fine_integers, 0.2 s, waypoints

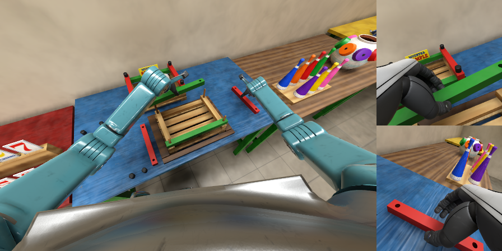R 632 -429 60, 39 14 -91, 33 -94 0, 41, tips 15 19 124, 21 75 125, 4 75 125. L 577 -4 188, 17 -40 -90, -93 -37 -1, 21, tips 15 -28 124, 21 -64 125, 4 -64 125. Base. Camera 117 -9 609, 52 -7 -85, -13 -99 0
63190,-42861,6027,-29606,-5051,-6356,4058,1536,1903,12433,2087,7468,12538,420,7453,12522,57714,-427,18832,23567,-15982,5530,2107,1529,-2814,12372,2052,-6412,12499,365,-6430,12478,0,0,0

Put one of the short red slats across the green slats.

63188,-42837,6041,-29597,-5053,-6362,4043,1546,1879,12434,2083,7503,12535,424,7417,12517,58982,-2745,17337,22764,-16762,5409,662,1624,-4237,11962,2024,-5508,12223,385,-5982,12335,0,3,0
